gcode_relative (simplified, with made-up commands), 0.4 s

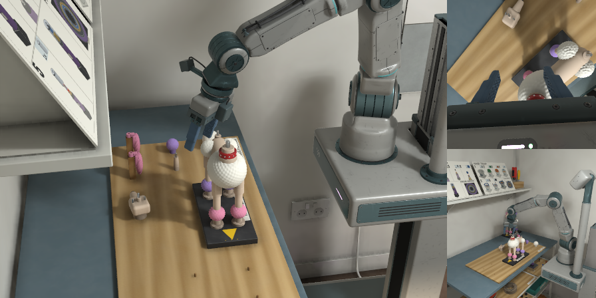R 530 174 257, 27 -12 -96, -62 -78 -8, 68. Camera 680 1471 1037, -13 -84 -53, -99 15 0

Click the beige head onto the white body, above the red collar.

G91 G1 X53.3 Y-21.1 Z-41.2 A4.7 B5.2 C-13.5 S68.4
